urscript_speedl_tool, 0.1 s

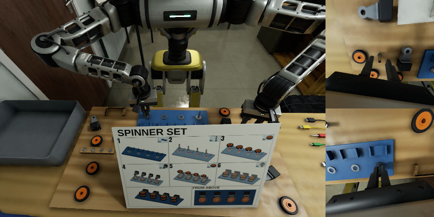R -98 535 404, 0 100 0, -100 0 -8, 8. L 331 533 325, 0 100 1, -95 0 30, 34. Base. Camera 593, -3 78 62, 100 4 0

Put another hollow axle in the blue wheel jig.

speedl(in_tool([0.001, 0.000, 0.035, 0.01, -0.02, -0.04]), a=5) # right
rq_move(255) # right
speedl(in_tool([0.000, -0.001, 0.061, 0.01, 0.03, 0.02]), a=5) # left
rq_move(176) # left
set_base([0.000, 0.000, 0.00])
